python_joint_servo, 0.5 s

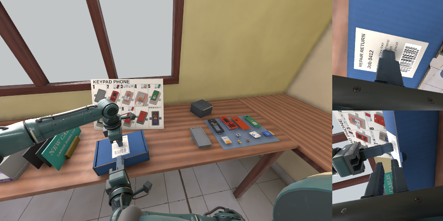R joints 15 1 -72 100 -62 -72 161, 421 92 98, 98 10 -14, -14 -3 -99, 14. L joints 82 24 -94 78 84 -82 -29, 526 102 81, 1 0 -100, -99 -10 -1, 0. Torso joints 416. Base. Head -14 35. Camera 113 -22 541, 79 -20 -58, -25 -97 0
right.servo_j([0.258, 0.014, -1.255, 1.753, -1.079, -1.253, 2.816])
right.gripper.move(0.014)
left.servo_j([1.440, 0.413, -1.635, 1.369, 1.465, -1.427, -0.499])
left.gripper.move(0.000)
torso.move(0.416)
base.move(0.000, 0.000, 0.000)
head.move(-0.249, 0.619)

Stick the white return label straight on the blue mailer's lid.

right.servo_j([0.258, 0.014, -1.255, 1.754, -1.078, -1.253, 2.815])
left.servo_j([1.439, 0.452, -1.631, 1.484, 1.459, -1.441, -0.425])
